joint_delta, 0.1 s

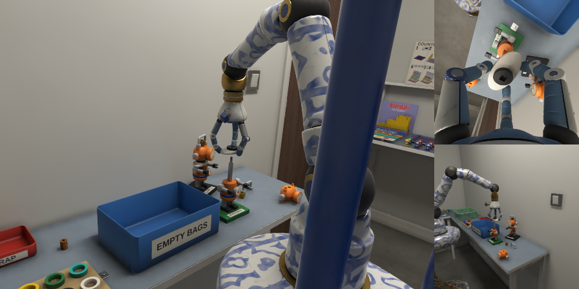R joints 11 26 5 92 -4 63 -21, 534 -64 1016, -2 -2 -100, 96 28 -2, 54, tips 0 -36 147, 29 17 146, -30 17 147. Torso joints 538. Base. Camera -282 422 1305, 85 -45 -28, -46 -89 6

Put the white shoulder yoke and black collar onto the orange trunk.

R504491505529504474486485t500505499i497497499m503496499 B500500500
